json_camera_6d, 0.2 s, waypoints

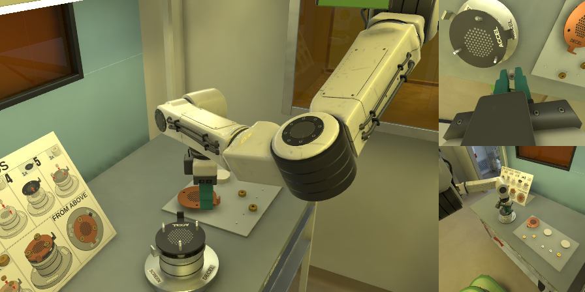R -29 124 944, 0 89 46, 1 -46 89, 14. Base. Camera 688, 0 -89 -45
{"arm": {"position": [-0.029, 0.124, 0.944], "rotation": [-1.000, -0.002, 0.011, 0.011, -0.462, 0.887], "gripper": 0.014}, "base": [0.000, 0.000, 0.000]}

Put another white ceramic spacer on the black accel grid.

{"arm": {"position": [-0.056, 0.144, 0.901], "rotation": [-1.000, -0.003, 0.010, 0.010, -0.460, 0.888], "gripper": 0.010}, "base": [0.000, 0.000, 0.000]}
